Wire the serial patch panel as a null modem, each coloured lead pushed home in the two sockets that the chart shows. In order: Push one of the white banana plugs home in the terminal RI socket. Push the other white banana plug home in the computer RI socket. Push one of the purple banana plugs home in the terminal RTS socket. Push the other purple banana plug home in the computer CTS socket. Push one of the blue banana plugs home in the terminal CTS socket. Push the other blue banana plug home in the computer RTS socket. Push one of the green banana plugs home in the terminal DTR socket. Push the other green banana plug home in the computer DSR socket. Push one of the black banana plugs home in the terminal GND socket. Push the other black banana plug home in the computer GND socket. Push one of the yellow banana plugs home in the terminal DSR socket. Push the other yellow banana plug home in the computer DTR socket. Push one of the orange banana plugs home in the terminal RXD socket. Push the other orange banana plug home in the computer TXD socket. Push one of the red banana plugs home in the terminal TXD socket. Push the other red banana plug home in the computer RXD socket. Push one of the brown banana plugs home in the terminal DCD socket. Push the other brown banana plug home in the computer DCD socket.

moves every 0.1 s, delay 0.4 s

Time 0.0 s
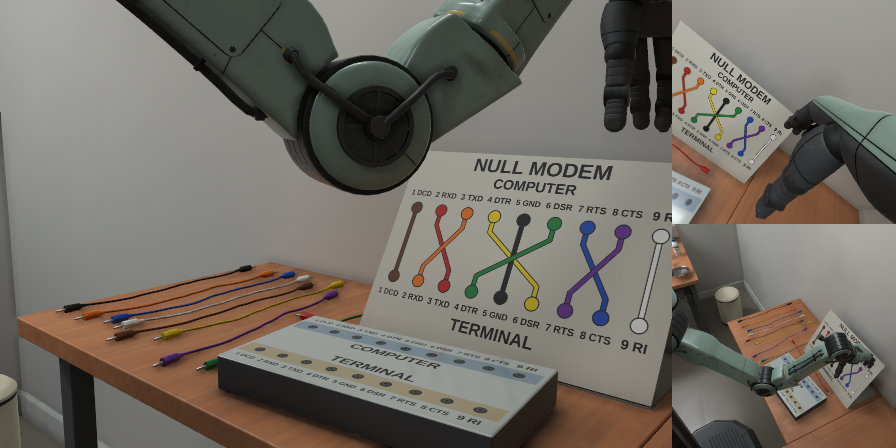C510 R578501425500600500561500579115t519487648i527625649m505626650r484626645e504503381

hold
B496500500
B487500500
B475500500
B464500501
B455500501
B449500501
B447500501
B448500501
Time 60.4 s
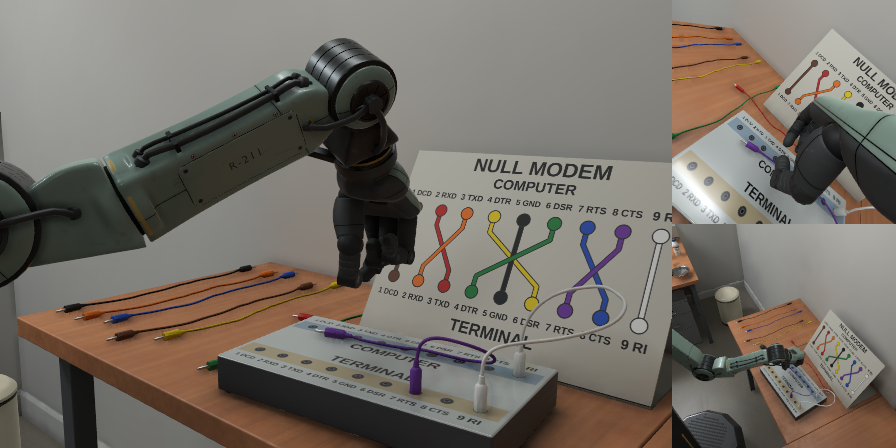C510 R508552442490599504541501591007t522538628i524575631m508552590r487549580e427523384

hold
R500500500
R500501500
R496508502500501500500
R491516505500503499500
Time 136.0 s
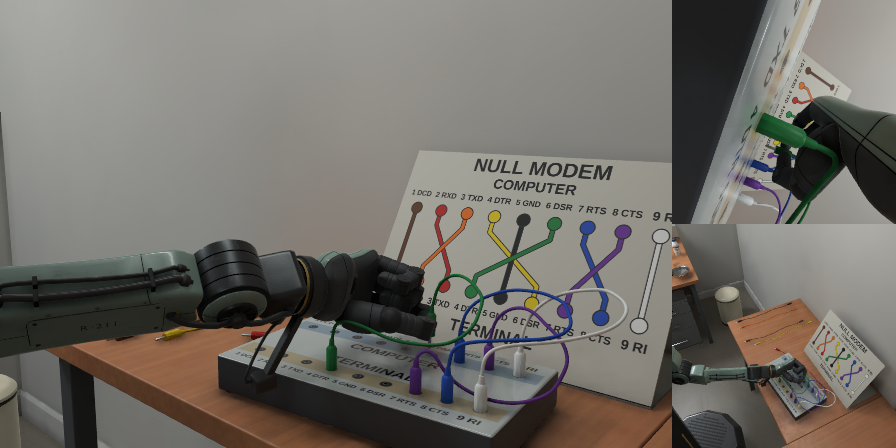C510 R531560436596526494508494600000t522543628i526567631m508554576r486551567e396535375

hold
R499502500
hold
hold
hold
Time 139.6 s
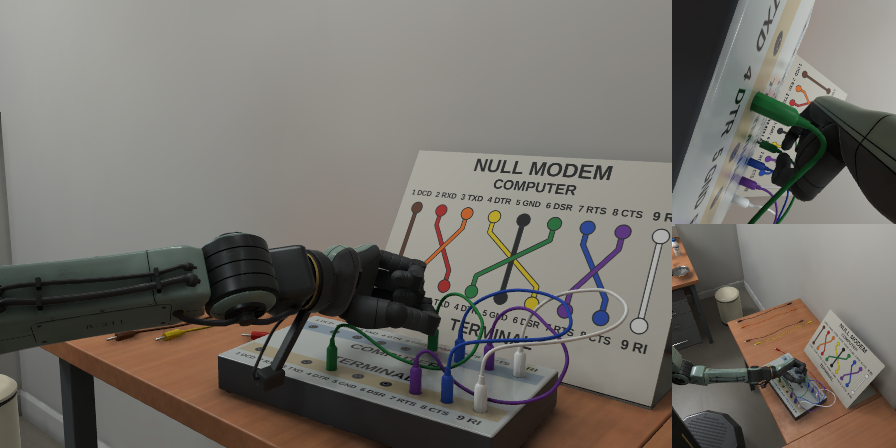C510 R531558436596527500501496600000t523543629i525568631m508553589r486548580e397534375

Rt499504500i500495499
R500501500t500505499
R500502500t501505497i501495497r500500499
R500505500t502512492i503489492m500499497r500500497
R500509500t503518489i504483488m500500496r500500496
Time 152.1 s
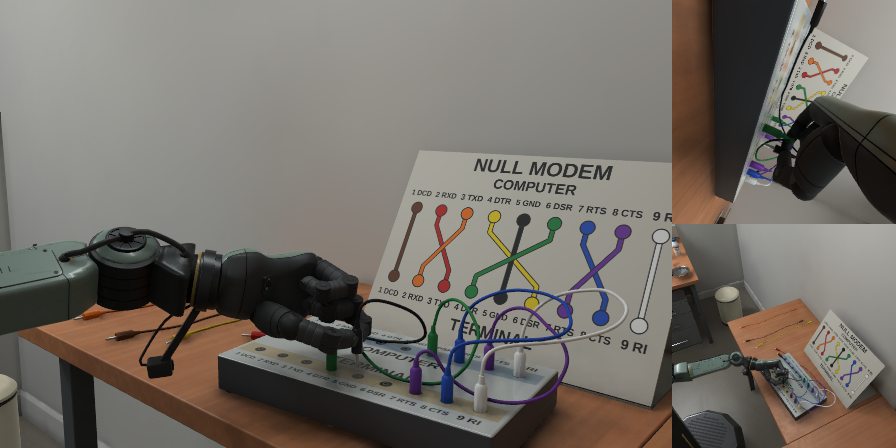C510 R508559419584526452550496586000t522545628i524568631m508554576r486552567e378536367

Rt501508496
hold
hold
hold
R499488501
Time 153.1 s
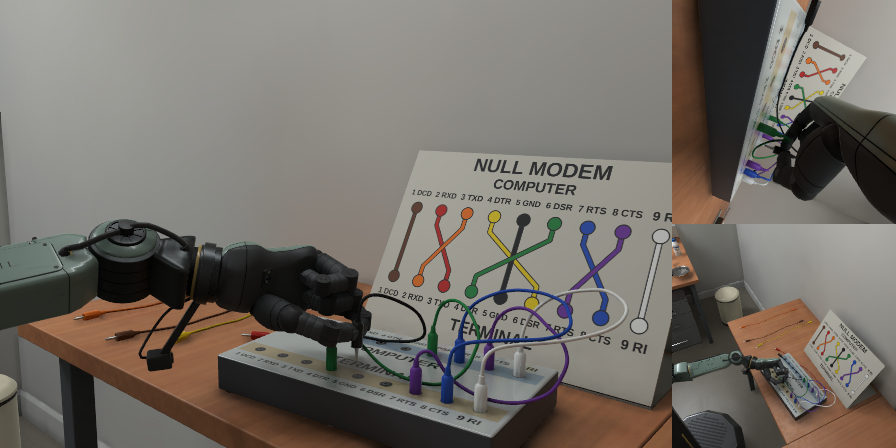C510 R508555419584526452550496586000t522544629i525567631m508555575r486552567e378536367

R473456532t502513493i502487492
R473457531500501500500t502515492i503486491
R473457531t502517491i503484490
R476456530t503518490i504483489
R491457519
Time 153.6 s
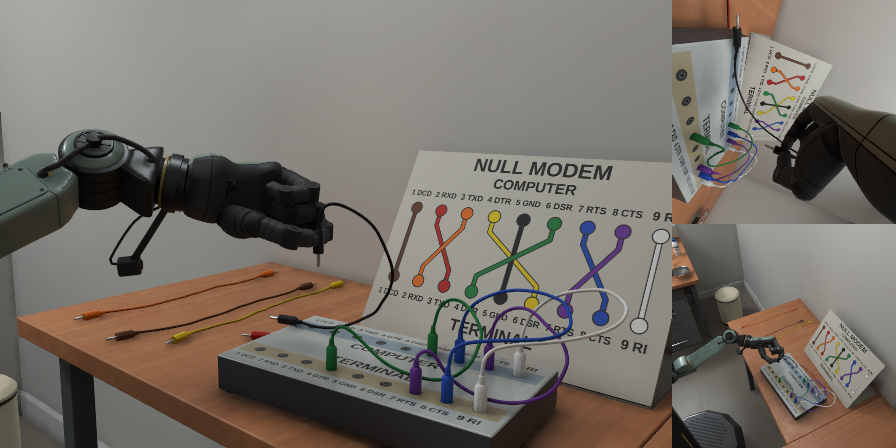C510 R496532433584527453550496587000t522544629i525567631m508554575r486552567e380536369

R510460506
R531471488
R545486474
R546500467
R539514466
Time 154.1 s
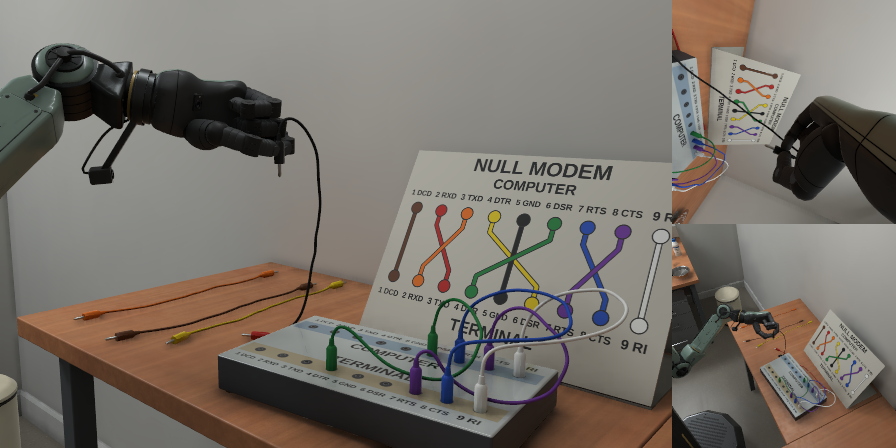C510 R486509447584527452550496586000t522544629i524567631m508554576r486552567e387535382

R522532469
R505548474
R496556477
R494557478t502517491i503484490
R494557480i504483489
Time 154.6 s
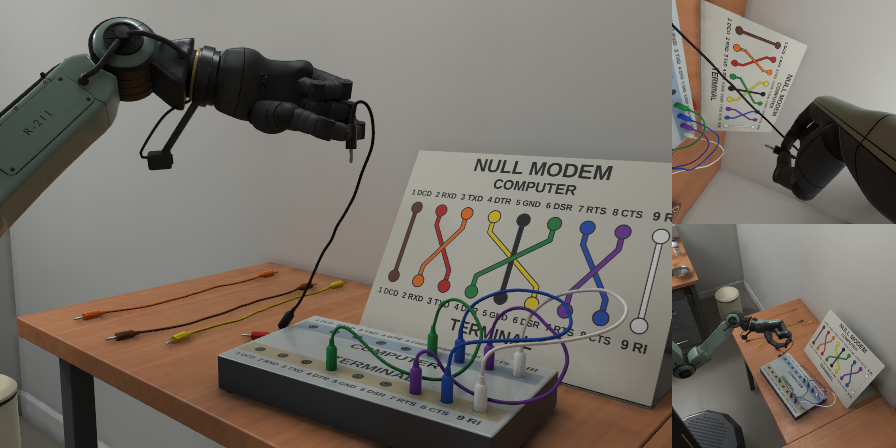C510 R508507432583527452551496586000t522544629i524567631m508554576r486552567e394534383

R495557481t503518490
R500555488
R505551496t503518490
R506539501
R506525504
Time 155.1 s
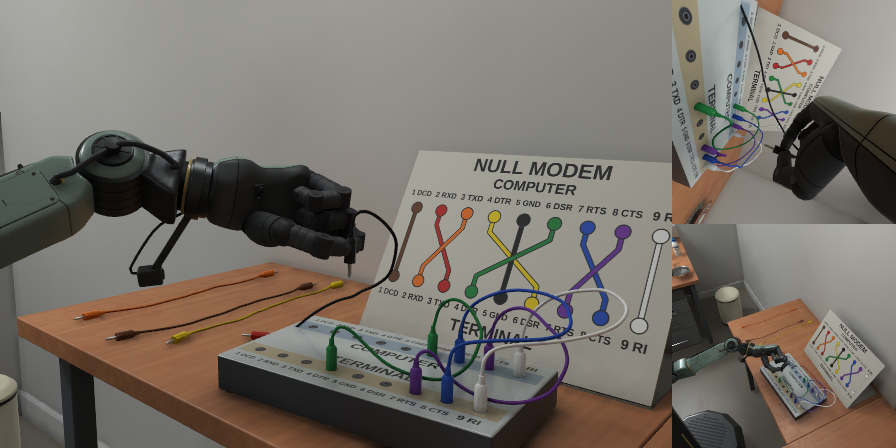C510 R506538420584527452551496586000t522545629i525567631m508554576r486552567e379536368

R504512503
Rt503516491i504484490
Rt502512494i503488493m500501499
Rt501508496i502491495
R500500500
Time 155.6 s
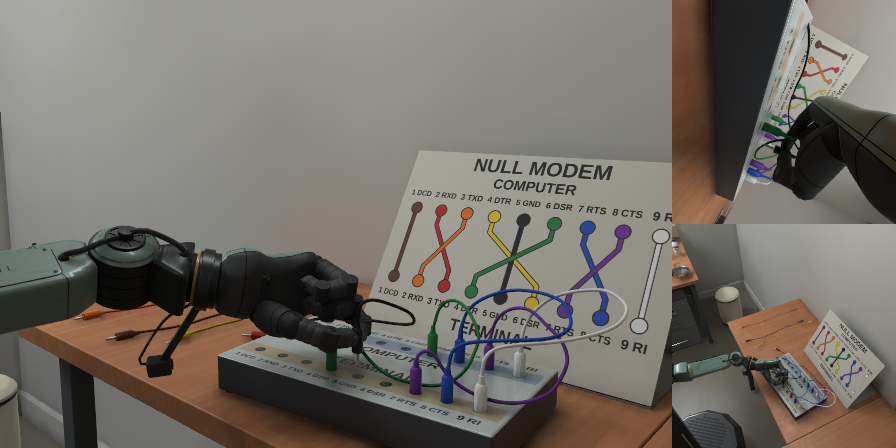C510 R508559418584526452551496586000t522545629i524567631m508554576r486552567e377536367

hold
Rm500499501
hold
R500498500
R499488501
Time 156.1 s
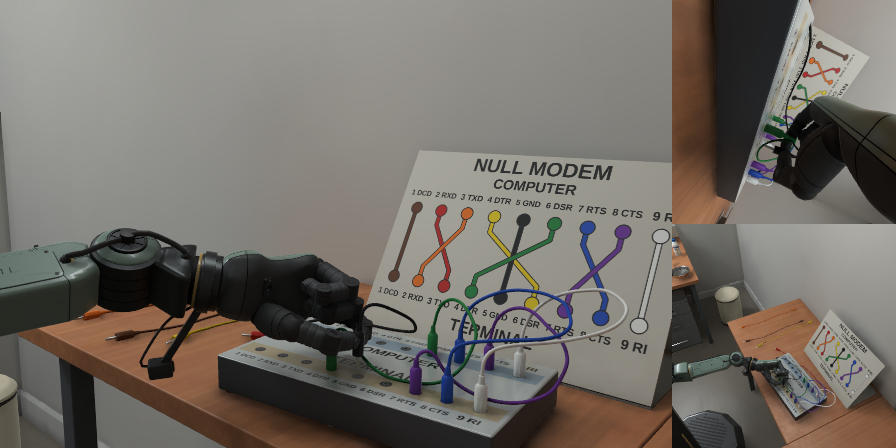C510 R508560418584527452551496586000t522545629i525567631m508555575r486552567e378536367

R496475505
R488464514
R481458522
R476456528t502510495i502490494
R474456531t502512494i502488493
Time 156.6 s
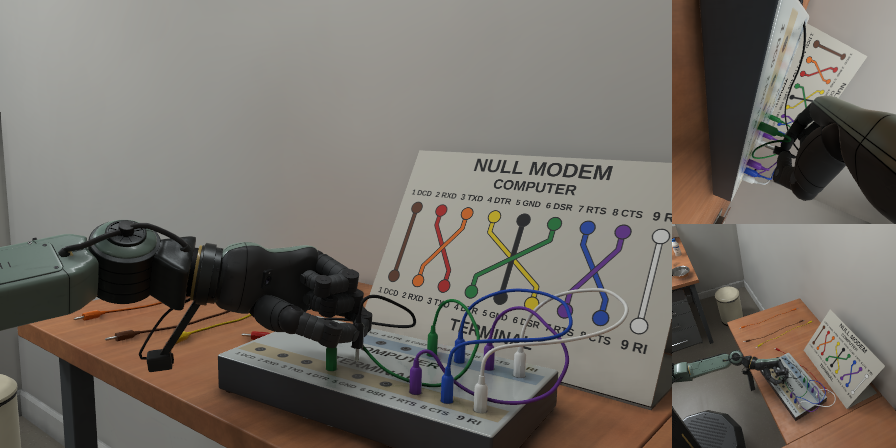C510 R508557419584527452551496586000t522544629i525567632m508554576r486552567e378536367

R473456532t502513493i502487492
R473457532t502515492i502485491
R473456532500501500500t503517491i504484490
R476456530t503518490i504482489
R490457520
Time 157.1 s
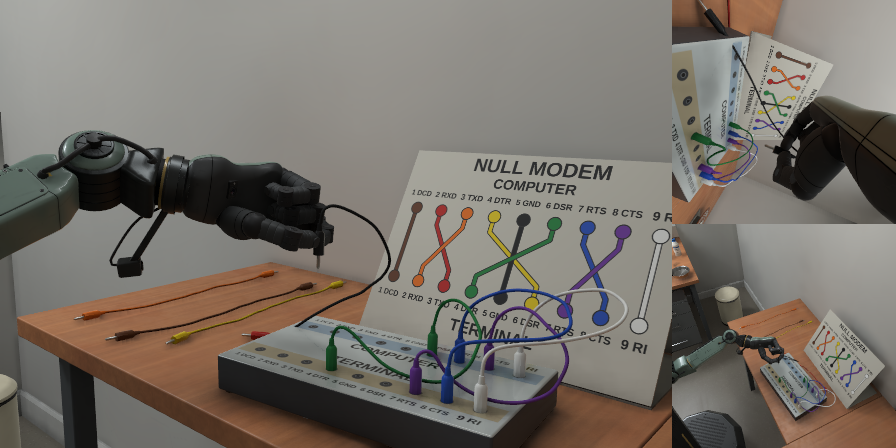C510 R496533433584527452550496586000t522544629i525567632m508554576r486552567e380536369

R508459507i504482488
R530471489
R545486474
R547499467500500500500
R540512466
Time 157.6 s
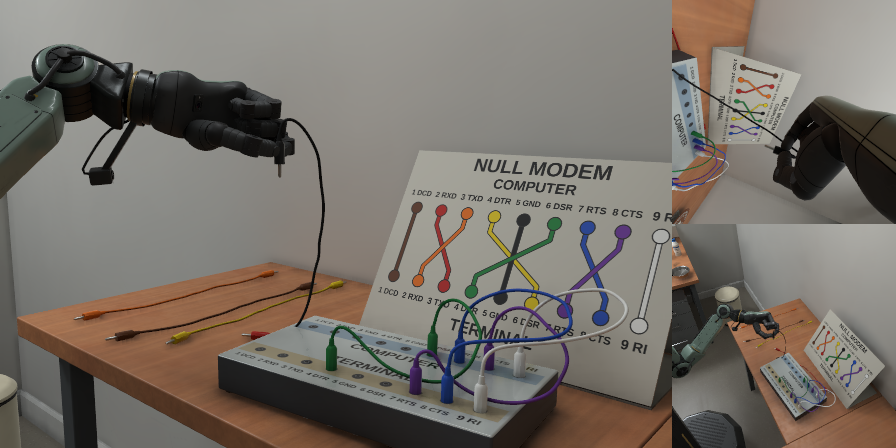C510 R486509447584527452551496586000t522545629i524567632m508554576r486552567e387535382

R522532469
R505549474
R496556477
R494557478t502516491i503483489
R494558479t503518490i504482488
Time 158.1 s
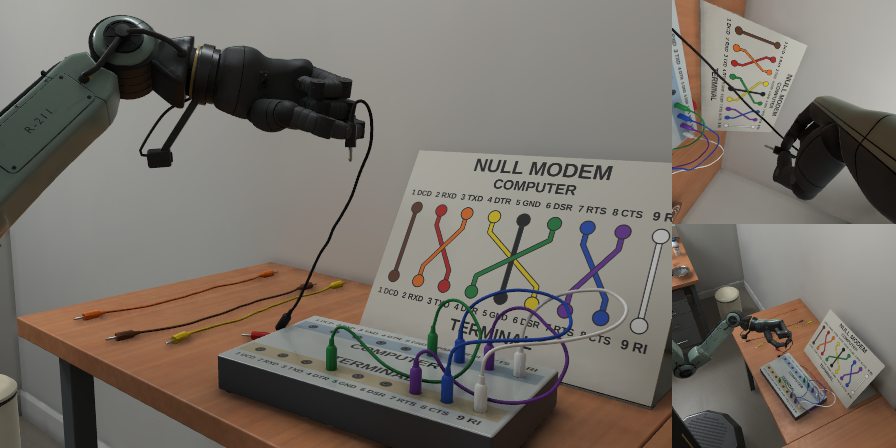C510 R507507432583527451551496586000t522545629i525567632m508554576r486552567e394534384

R496557481
R500555488
R504551495
R506539501
R507525504
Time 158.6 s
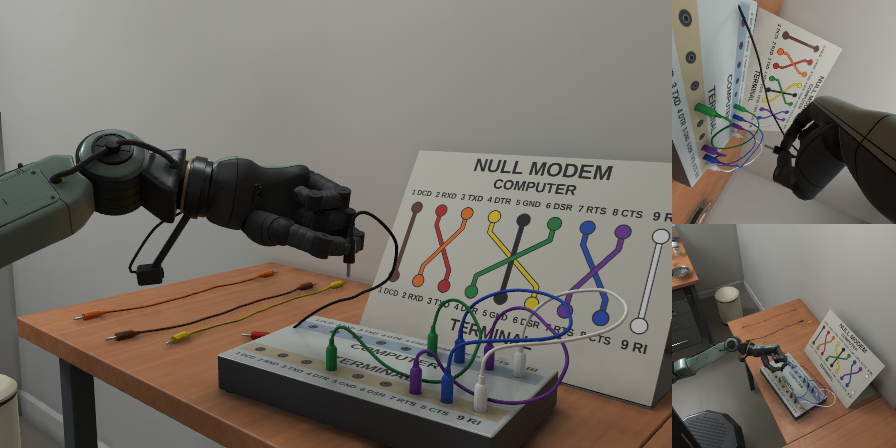C510 R506538420583527451551496586000t522545629i525567632m508554576r486552567e380536368

R504513503
Rt502514493i503485491
Rt502510495i502489493m500501499
R500499500t502509496i502490494
hold
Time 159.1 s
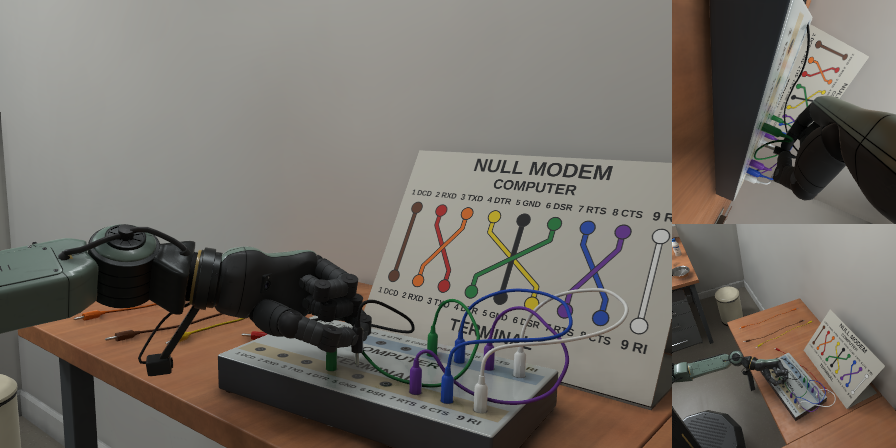C510 R508559418583527451551496586000t522545629i524567632m508554576r486552567e378536367

hold
hold
hold
hold
R497487502
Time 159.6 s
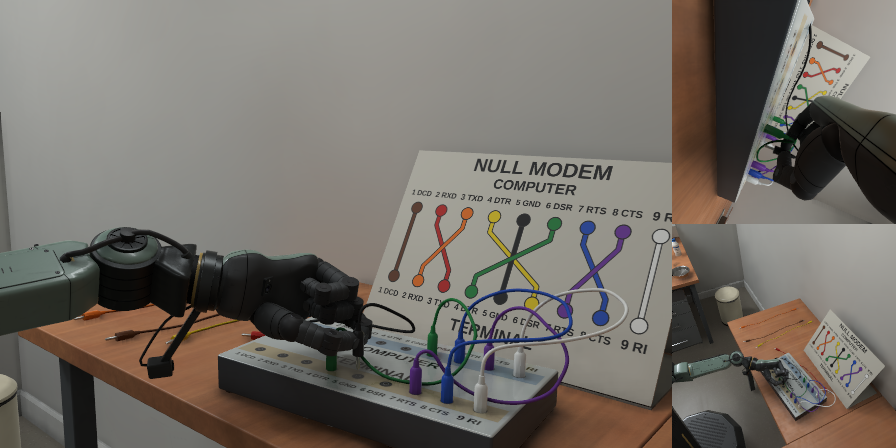C510 R508560419583527452551496586000t522545629i525567632m508555575r486552567e378536367

R492475505
R477471514
R462472522
R454475527t502511494i502489493m500499501
R452477529t502513493i502487492
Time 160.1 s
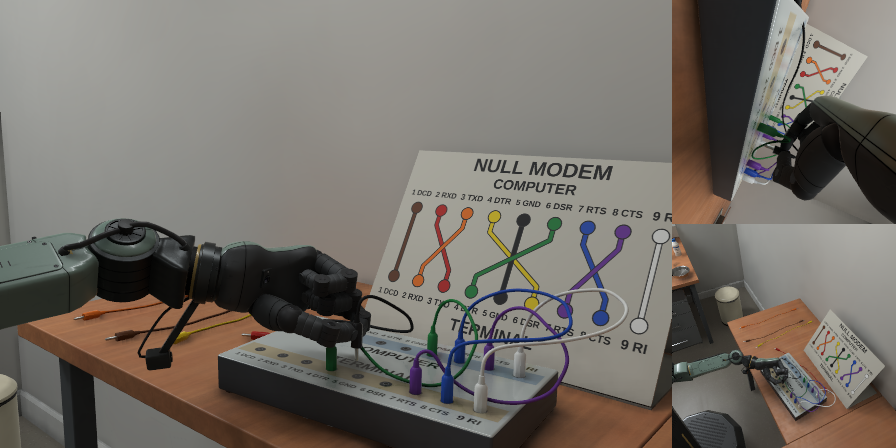C510 R507556419583527452551496586000t522545629i525567632m508555575r486552567e378536367

R451478530t502514492i502486491
R451478530t502516491i502484490
R451477530t502518490i503483489
R451477530i503482488
R451477530
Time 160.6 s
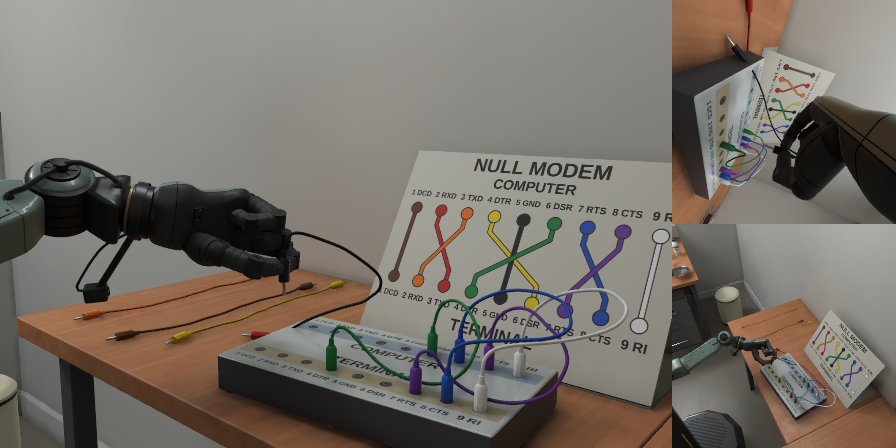C510 R485541433583527452551496586000t522544629i525567632m508554576r486552567e375536363

R452478530t503519489
R451478531
R451478531
R451477530
R452477529
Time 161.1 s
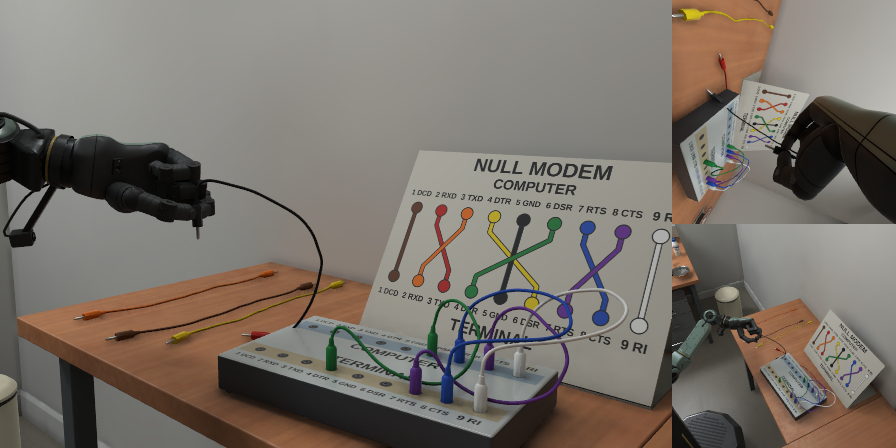C510 R458529449584527452550496586000t522544629i524567632m508554576r486552567e379536368

R459480522
R471486512
R502499491
R532512471t503517490i504483489
R547518462t503518490
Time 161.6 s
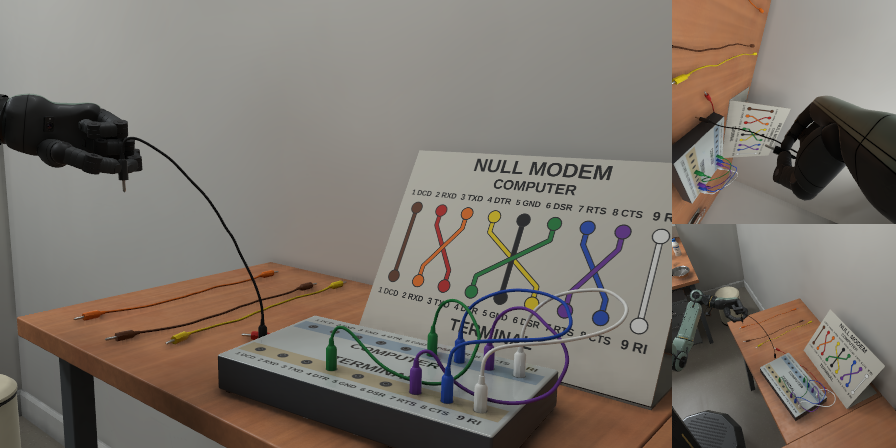C510 R431517465584527452551496586000t522544629i524567632m508554576r486552567e378535387

R547519461t503516491i504484490
R545519463t503518490i504482489
R544519464t503519489i504482488
R545519464
R544519464
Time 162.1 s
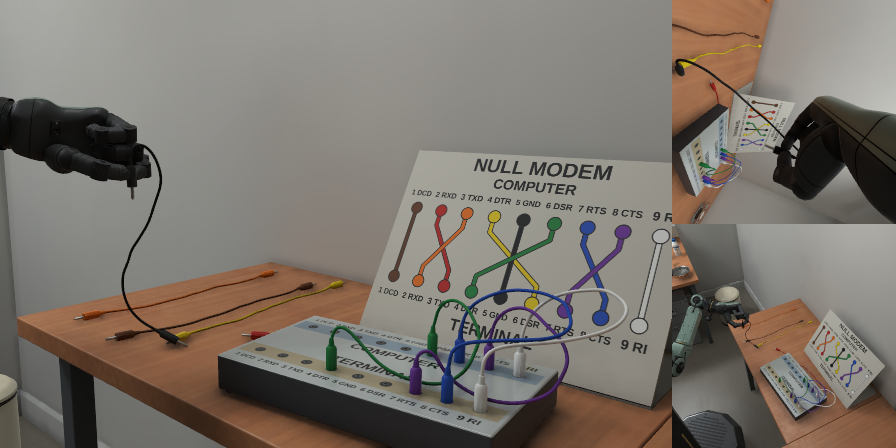C510 R441520455583527451551497586000t522544629i524567632m508554576r486552567e379536380

R542518465
R540517467
R540517471
R541518474
R543520477
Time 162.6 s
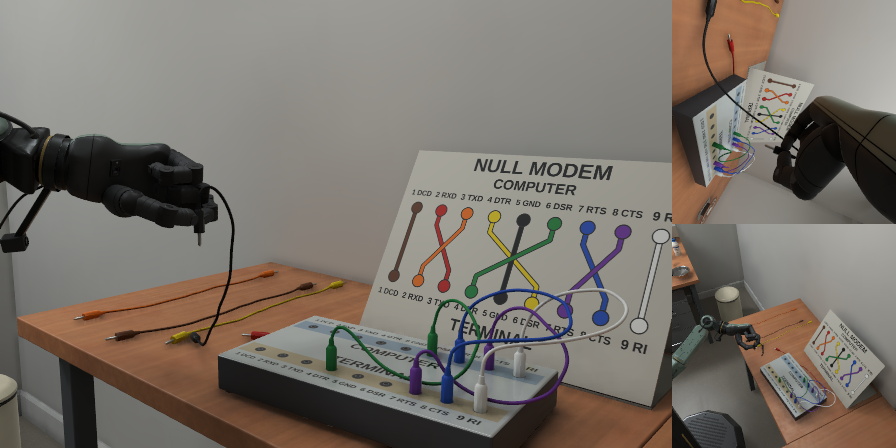C510 R465531434583527451552497586000t522545629i525567632m508554576r486552567e377536359

R548523481
R551526486
R545533495
R536537502
R522532505
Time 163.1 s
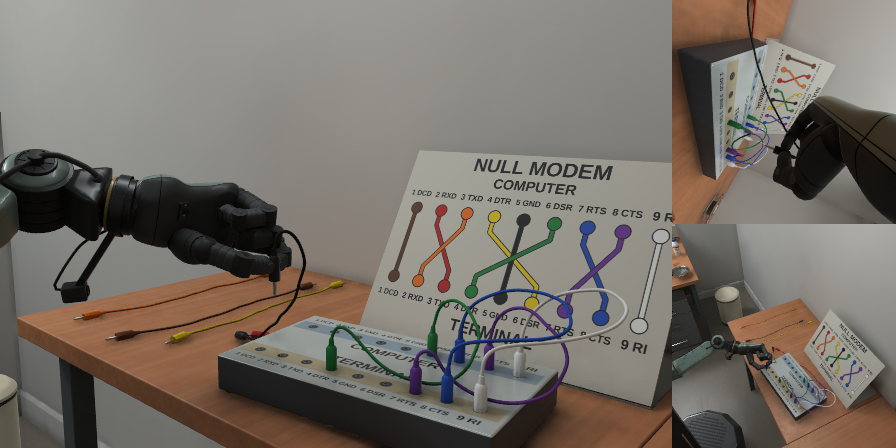C510 R489541419583527451552497586000t522545629i525567632m508554576r486552567e370535357

R511522505
R504511504
Rt502514492i503486491m500500499
Rt502510495i502490494m500501499
R500500500t502509495
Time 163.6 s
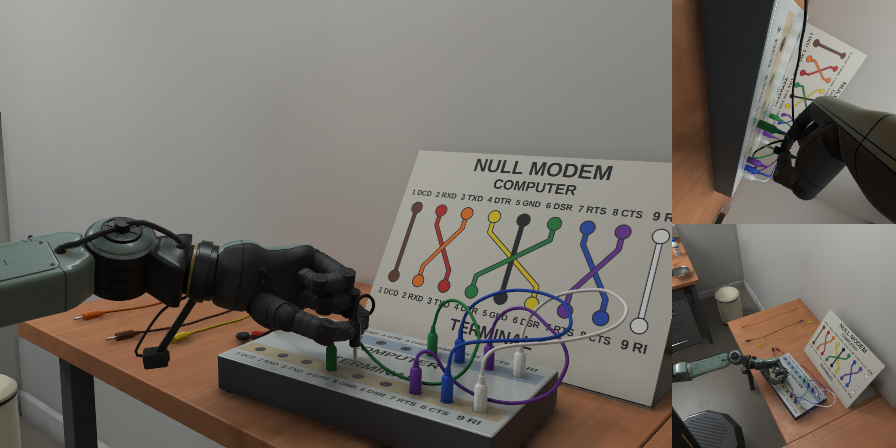C510 R508558418583527451552497586000t522545629i525567632m508554576r486552567e377536366

hold
R500501500m500500501
R500505500
R500508500500500501500
R500507500
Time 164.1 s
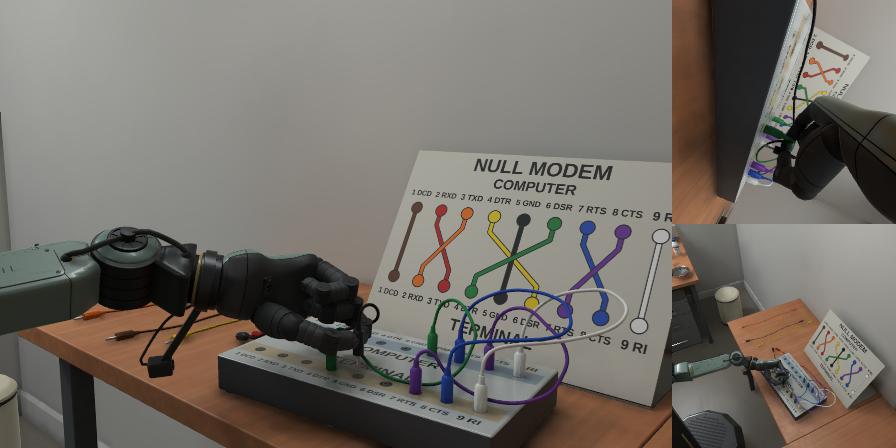C510 R508560419583527452551496586000t522544629i525567632m508555575r486552567e378536367

R500506500
hold
Rt502511495i502489494
Rt502512494i502488493
Rt502514493i502486492
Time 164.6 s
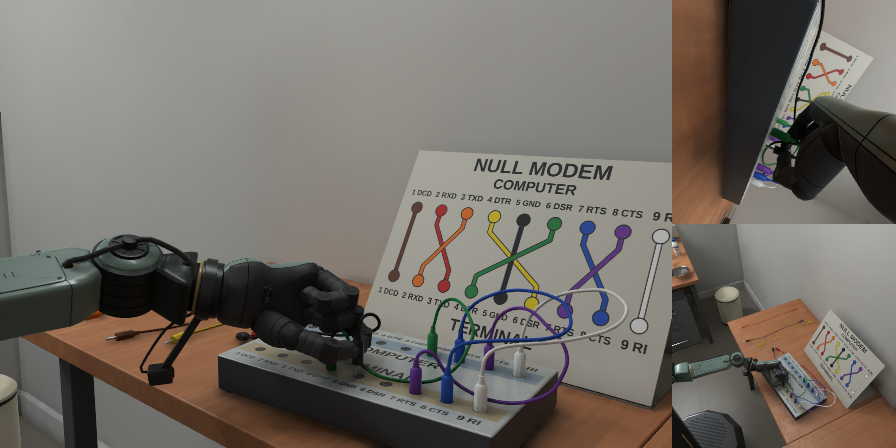C510 R508562419583527451551497586000t522544629i525567632m508555576r486552567e378536367

Rt502516491i503484490
Rt503518490i504483489
R499502500t503519489i504482488
R499506500
R500510500
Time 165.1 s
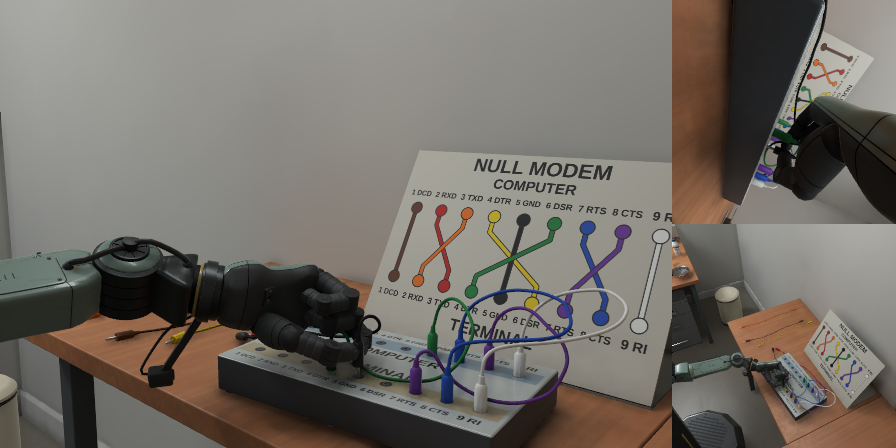C510 R508563419583528452551497586000t522544629i524567632m508555576r486552567e378536367

hold
Rm500499500r500499501
R499503500t503513493i503488492m500498503r500498504
R499502500t502505497i501495496m500498509r500496508
Rt501497500i499504499m500499508r500498507
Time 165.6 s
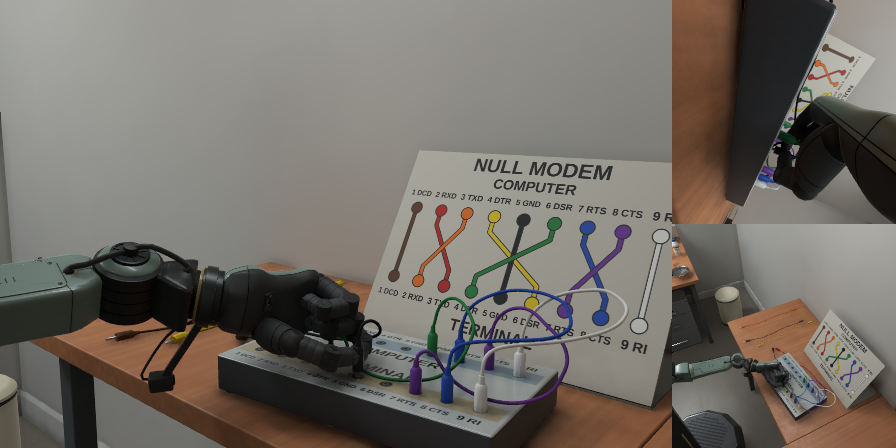C510 R508564419583528452551496586000t521544629i524567632m508555576r486552567e379536368

Rt500494500i498507499m500500508r500499507
Rt500494500i498508499m500501510r500500506
Rt500496500m500501506
R502501500500500500500t500499500i498503499m500501507
R502500500m500502507
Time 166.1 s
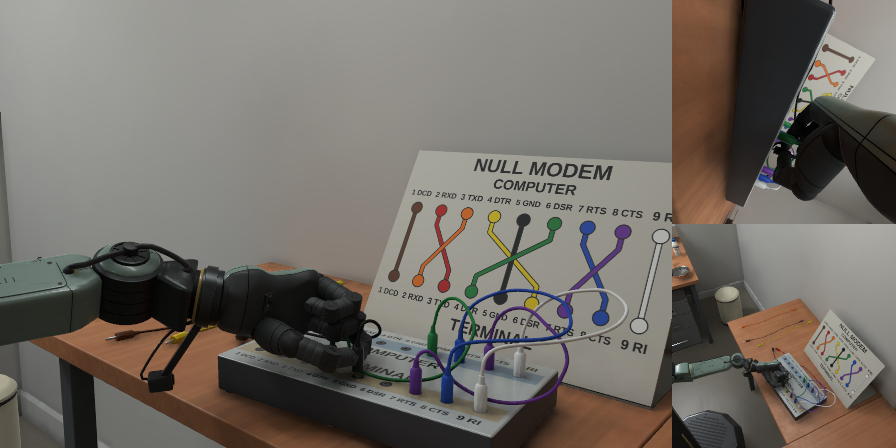C510 R508564419583528452551497586000t522543629i525569631m508552583r486549574e378536368

R502495499i500499500
R502489499t500502500m500501502
R502487500t500501499i500500501m500500498
R501488500t501505498i501497499m500499496r500500499
R500493500t501500500i500499500r500500501
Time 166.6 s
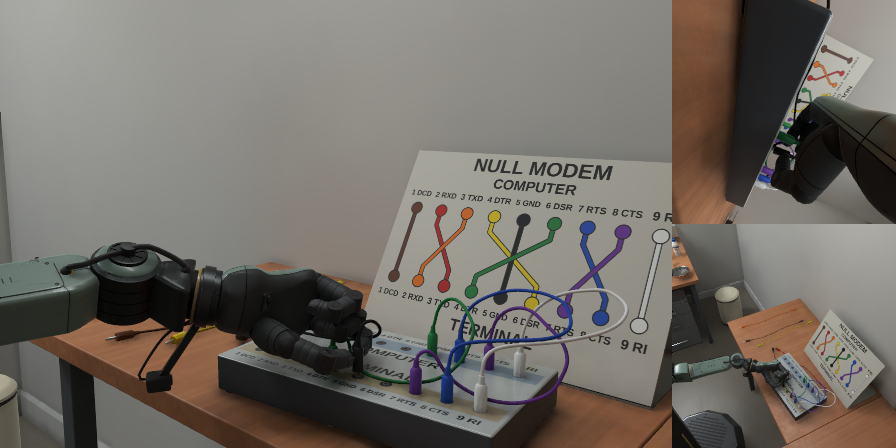C510 R508564419583528452551496586007t522539629i523576630m508552591r486549579e378536367

Rt501500500i500498499r500499500
Rt501504498i501494498m500500497r500500498
Rt499501501i500497501m499500500r501500500
Rt499503501i500496501m500500501r500500501
Rt499502502i500497502
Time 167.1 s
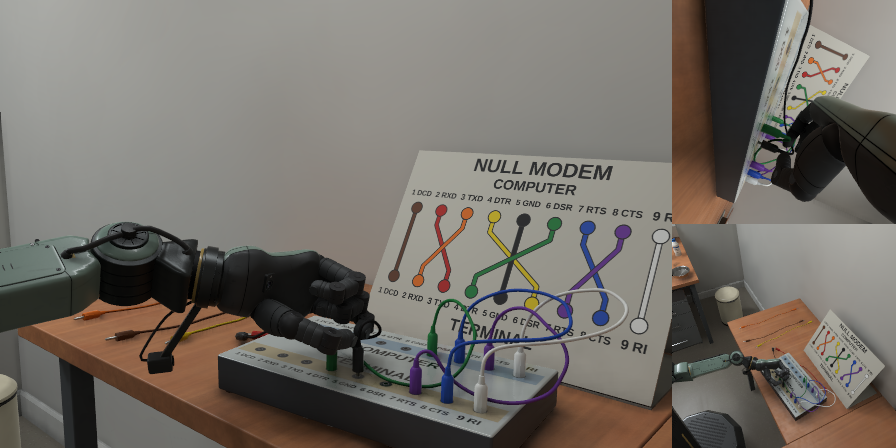C510 R508559419583528452551496586002t523542628i524574630m508552590r486549579e378536367

Rt500503500i501495500
Rt500504500i501495500
Rt500504500i501495500
Rt500504500i500495500
Rt500504500i500495499
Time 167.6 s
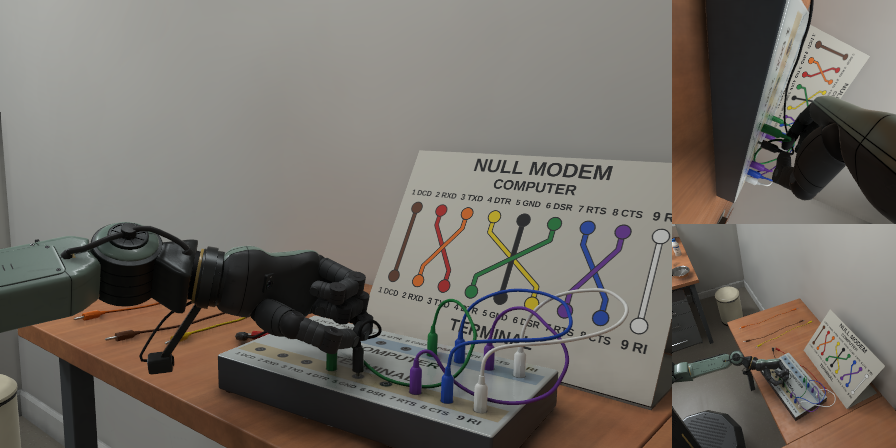C510 R508559419583528452551497586000t522544629i524569631m508552590r487548580e378536367

R500503500t500505499i501494498
R500507500t501502498i501497498m500500499
R500511500t501509494i502490494m500500497r500501497
R500515499t503516490i503484489m500499496r500500496
R500514499t505519489i504482488m500500496
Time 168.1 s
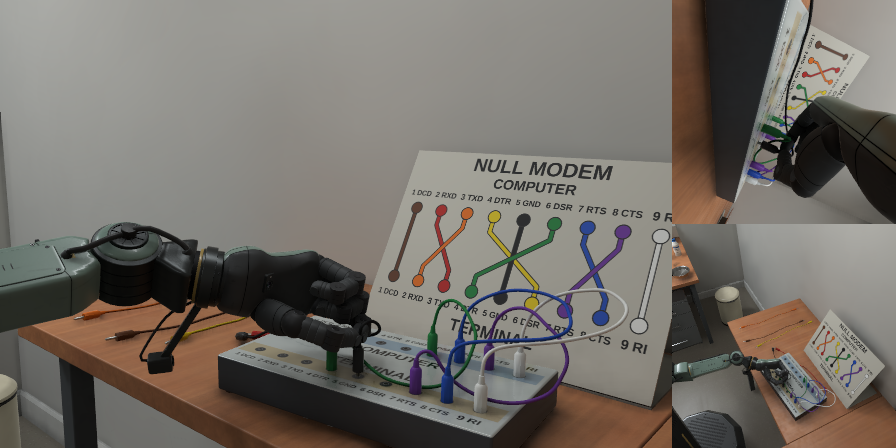C510 R508559419583528452551496586000t522547630i525564632m508552590r487548580e378536367

R499511499m500500496r500500496
Rm500500496
Rm500500496r500500497
Rr500501497
R499505498t505514491i503485489r500500498
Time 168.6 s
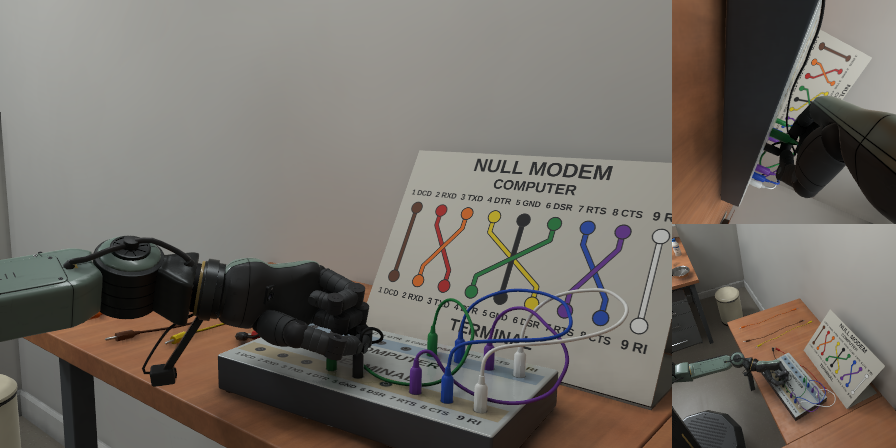C510 R509562419583527452551496586000t519549629i525564632m508552586r487548576e379536368

R499499498t504504496i501495495m500500503r500500502
R499496498t503493500i499506498m500500503r500499507
Rt503494500i499507499m500500508
R497497501t503498501i500503500m500500503r500500505
R494496504t501499501i500502501m500500503
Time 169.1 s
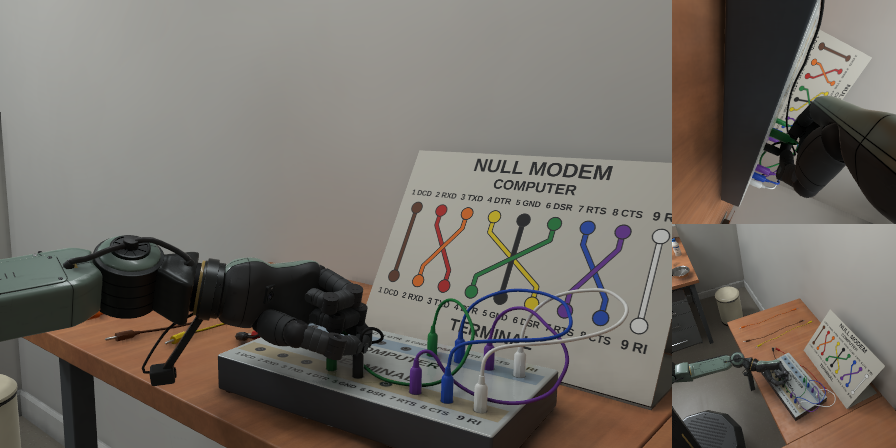C510 R509562419583528452551496586000t520549629i525564632m508552581r486549572e379536368

R492490506t500497500i499503500m500500502
R489482507t500492500i499508500
R483476513503502502500i498509499
R477474521508505506500
R477481526512508509500i500501500
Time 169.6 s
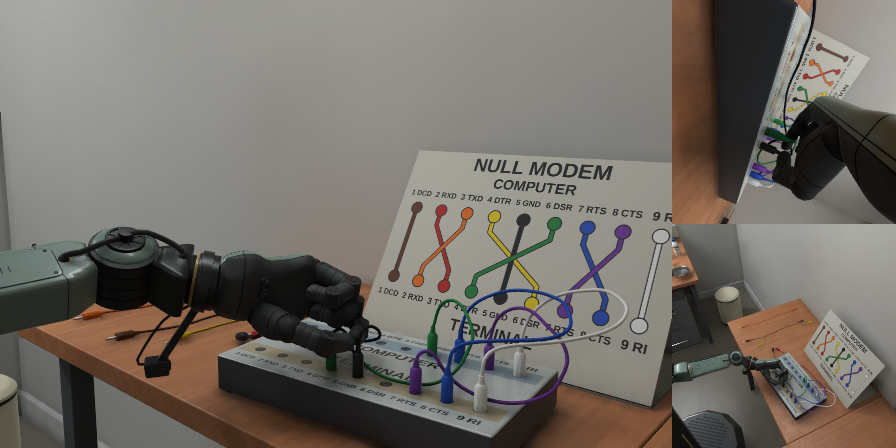C510 R507560420583528452551497586000t523544629i525569631m508552588r487548580e378536367

R481494528515510512500
R484502528516511513500
R485503528517511514500i500499500
R485503527517511514500
R485503526517511514500
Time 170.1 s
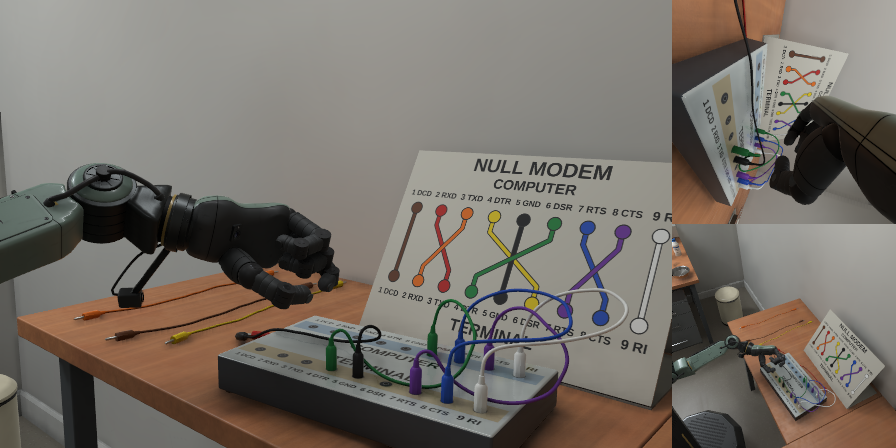C510 R496549430575543450559490580009t523537629i523578630m508552590r487548580e379536368

R485504526517510514500
R486505526517510513500
R486505526517511513500
R485505525517511514500
R485505525517511514500
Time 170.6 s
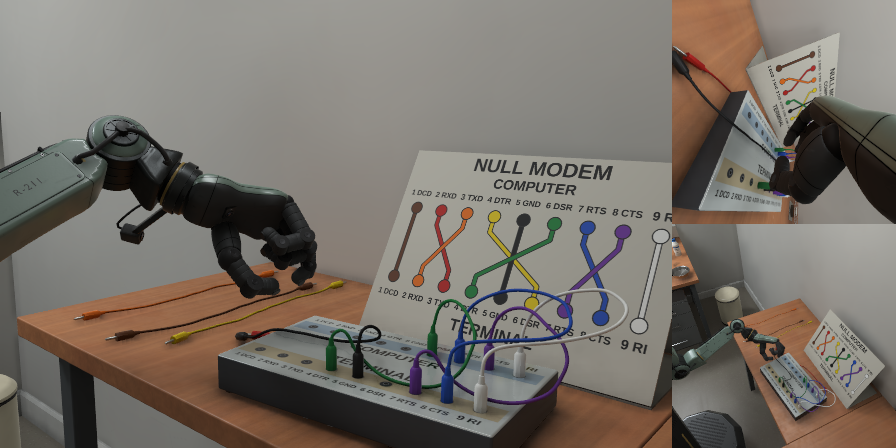C510 R486553445550575456577485562009t523536629i523577630m508552590r487548580e388535380

R485507525517511514500
R485513525517510513500
R485520525516509512500
R487522520512507510500
R491519514508505507500
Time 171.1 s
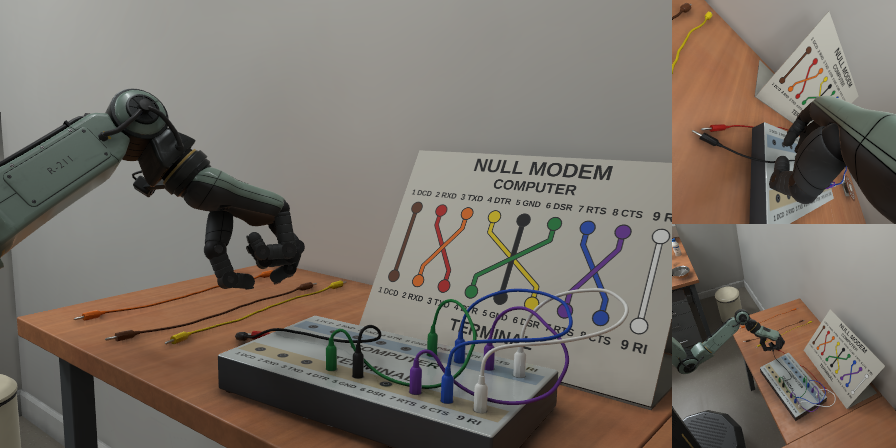C510 R477557460520595477591490539009t523536629i523577630m508552590r487548580e394533389

R495512508505503503500
R498505503
hold
hold
R500510503502502501500t500499500
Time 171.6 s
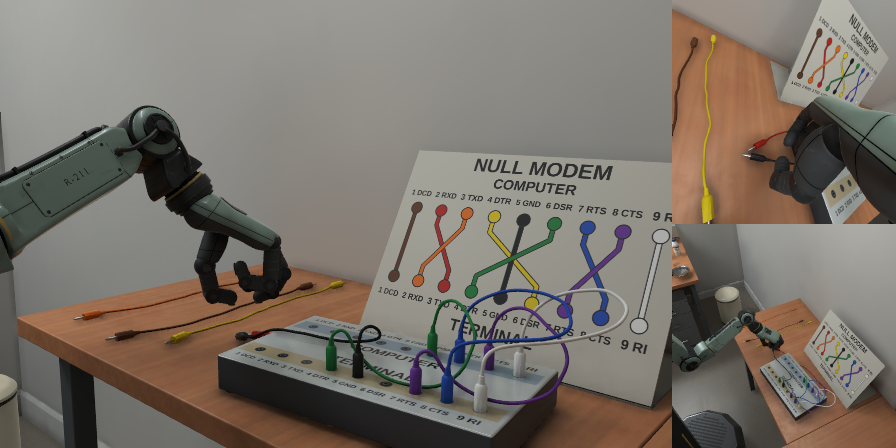C510 R469567472501600498597500524009t523536629i523577630m508552590r487548580e395532392

R499520507503504501500
R499524508503504501500
R499523507503503501500
R499519503502502500500
R500514499501501500500
